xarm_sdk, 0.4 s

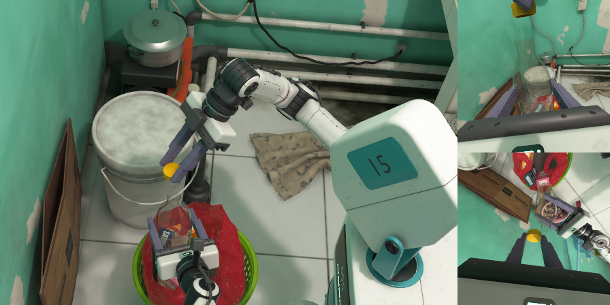R 488 -262 795, 48 30 -82, -54 84 -1, 38. L 487 -244 631, 32 -89 -31, -94 -34 0, 84. Camera 409 646 1988, -3 -63 -78, -100 -5 7
right.set_servo_cartesian([488.2, -262.1, 795.3, -179.3, 34.7, -146.9])
right.set_gripper_position(252)
left.set_servo_cartesian([486.5, -244.1, 630.7, 179.5, -72.0, -69.6])
left.set_gripper_position(559)

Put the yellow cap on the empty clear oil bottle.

right.set_servo_cartesian([478.9, -225.3, 776.0, -179.9, 34.8, -144.8])
right.set_gripper_position(199)
left.set_servo_cartesian([486.4, -244.0, 631.0, 179.5, -72.0, -69.6])
left.set_gripper_position(533)
